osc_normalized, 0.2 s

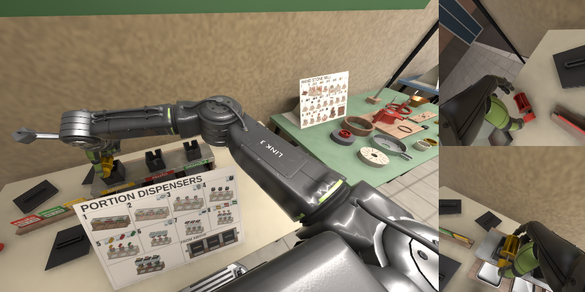R 525 221 228, -8 26 -96, 100 1 -8, 54, tips 15 0 125, 15 93 125, 6 45 63, -10 43 56, -22 42 51. L 483 670 79, -4 -8 -100, -39 -92 9, 67, tips 15 -5 124, 23 -88 126, 6 -88 126, -10 -41 66, -21 -39 59. Base. Head -21 45. Camera 99 -25 615, 66 -26 -71, -37 -93 0

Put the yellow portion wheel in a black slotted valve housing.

[0.000, 0.005, -0.021, 0.008, -0.020, -0.021, 0.18, 0.000, 0.000, 0.000, 0.000, 0.000, 0.000, 0.000, 0.000, 0.000, 0.000, 0.000, 0.000, 0.000, 0.000, 0.000, 0.000, 0.000, 0.000, 0.000, 0.000, 0.000, -0.40, 0.000, 0.000, 0.000, 0.000, 0.000, 0.000, 0.000, 0.000, 0.000, 0.000, 0.000, 0.000, 0.000, 0.000, 0.000, 0.000, 0.000, 0.000, 0.000, 0.000]
